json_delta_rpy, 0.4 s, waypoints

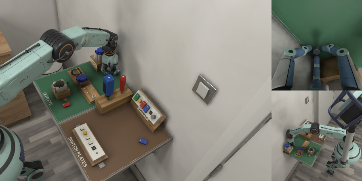R 636 293 821, 12 0 -99, -50 86 -6, 33, tips 0 -24 147, 21 12 146, -21 12 147. Base. Camera 164 -578 1776, 42 53 -74, 86 -49 14

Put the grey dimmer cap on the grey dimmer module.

{"arm": {"grip": 0.12, "thumb": {"thumb_x": 0.0, "thumb_y": 8.9, "thumb_z": 0.0}, "index": {"index_x": -6.8, "index_y": -3.5, "index_z": 0.0}, "middle": {"middle_x": 8.6, "middle_y": -4.6, "middle_z": 0.1}}, "base": {"forward": 0.5, "left": 0.3, "turn_left": 0.0}}
